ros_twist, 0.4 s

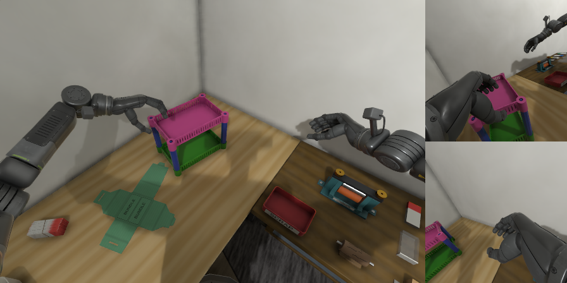R 559 -236 248, 28 71 -64, 95 -31 7, 37, tips 15 20 124, 21 72 126, 4 73 125, -13 73 121, -28 75 109. L 534 263 239, 1 -58 -81, -64 62 -45, 57, tips 15 -11 124, 21 -82 126, 4 -83 125, -13 -83 122, -27 -86 109. Base. Head 8 48. Camera 71 11 695, 66 9 -75, 14 -99 0

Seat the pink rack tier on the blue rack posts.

right_twist: {linear: {x: -0.001, y: 0.000, z: 0.001}, angular: {x: 0.00, y: 0.00, z: 0.00}}
right_gripper: {position: 0.038}
right_thumb: {thumb_x: 0.000, thumb_y: 0.000, thumb_z: 0.000}
right_index: {index_x: 0.000, index_y: 0.000, index_z: 0.000}
right_middle: {middle_x: 0.000, middle_y: 0.000, middle_z: 0.000}
right_ring: {ring_x: 0.000, ring_y: 0.000, ring_z: 0.000}
right_little: {little_x: 0.000, little_y: 0.000, little_z: 0.000}
left_twist: {linear: {x: -0.125, y: -0.078, z: 0.100}, angular: {x: 0.00, y: 0.01, z: 0.00}}
left_gripper: {position: 0.057}
left_thumb: {thumb_x: 0.000, thumb_y: 0.000, thumb_z: 0.000}
left_index: {index_x: 0.000, index_y: 0.000, index_z: 0.000}
left_middle: {middle_x: 0.000, middle_y: 0.000, middle_z: 0.000}
left_ring: {ring_x: 0.000, ring_y: 0.000, ring_z: 0.000}
left_little: {little_x: 0.000, little_y: 0.000, little_z: 0.000}
cmd_vel: {linear: {x: 0.000, y: 0.000}, angular: {z: 0.000}}
head: {pan: 0.00, tilt: 0.00}
